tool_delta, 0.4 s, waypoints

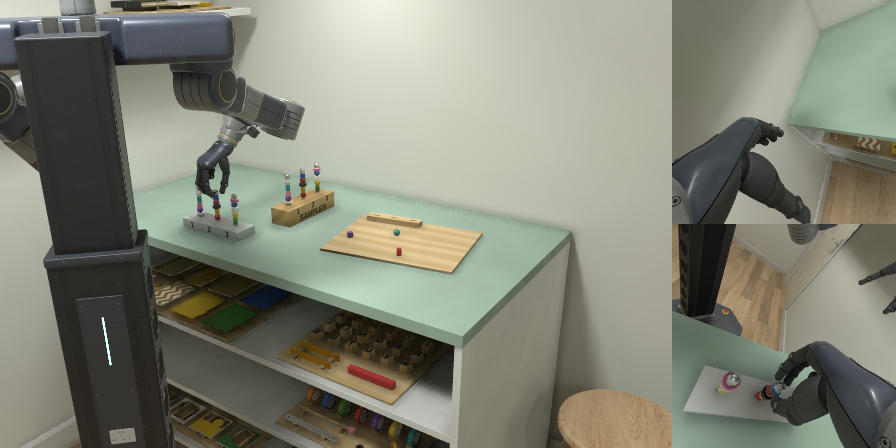R -350 563 1746, 0 100 0, -81 0 -59, 21, tips 15 29 124, 24 65 126, 6 65 125, -10 40 66, -21 39 60. L -722 437 1651, 0 100 0, 17 0 -99, 96, tips 15 12 123, 21 -106 124, 4 -106 125, -13 -107 122, -28 -104 102. Base. Camera 683, -1 36 93, 100 2 0

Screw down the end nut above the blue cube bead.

R499502498500500408487t500506500i500491499m500494500r500500500l501500499 L500501500500500500500 B499499500
